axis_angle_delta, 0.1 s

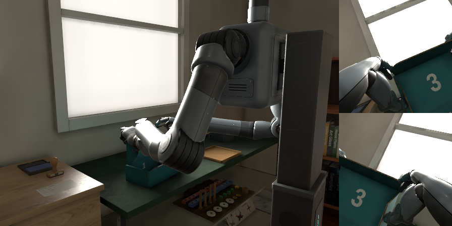R 558 -100 986, 66 39 -64, 69 4 73, 65, tips 15 7 124, 27 89 125, 6 89 124, -13 40 66. L 553 112 982, 68 -35 -65, -69 1 -73, 64, tips 16 -8 124, 28 -90 124, 6 -87 124, -13 -41 67. Base. Camera -291 869 1296, 63 -76 -16, -77 -63 0

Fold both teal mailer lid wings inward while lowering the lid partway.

right position: -0.3 0.0 -1.0; rotation: 0.50 0.30 0.82 12.9; gripper: 2.8; thumb: 0.2 2.2 -0.2; index: -0.1 -1.2 0.0; middle: 0.0 -1.2 -0.1; ring: 0.0 0.0 -0.3
left position: -0.3 -0.2 -0.7; rotation: -0.51 0.31 -0.80 12.5; gripper: 1.5; thumb: 0.4 -3.7 -0.7; index: -0.2 2.1 -0.1; middle: 0.0 1.7 -0.3; ring: 0.0 0.0 -0.3
base: 0.0 0.0 0.0
